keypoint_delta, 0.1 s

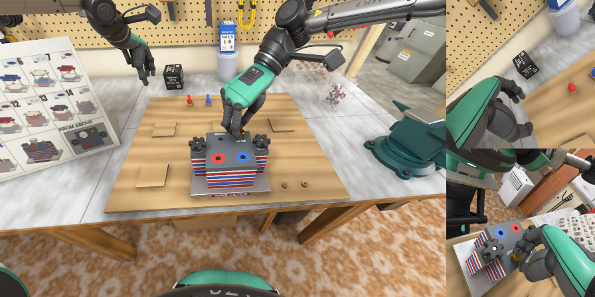R 37 264 289, -10 99 -5, -79 -11 -60, 0, tips 4 41 121, 25 60 125, 6 52 122, -10 42 56, -22 42 51. L -237 246 523, -1 100 0, 7 0 -100, 46, tips 15 -17 124, 24 -77 125, 6 -77 125, -10 -40 66, -21 -39 59. Base. Head 3 44. Camera 395, 0 75 67, 100 0 0

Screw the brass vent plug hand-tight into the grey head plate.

R501503502503500499495498495t514522491i496486495m499494497r500500500l500500500 L500500500500500505501500496t500500500i500499500m500500500l500500500 B500500500 E500499
